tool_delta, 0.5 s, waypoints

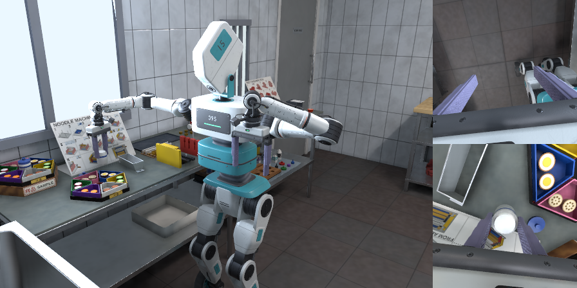R -619 670 1805, 0 100 0, -44 0 -90, 54. L 126 520 1251, 0 100 0, -76 0 65, 128. Base. Camera 1626, 0 32 95, 100 0 0

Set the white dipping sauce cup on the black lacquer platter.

R560577471500500500497 L500500500 B500500500
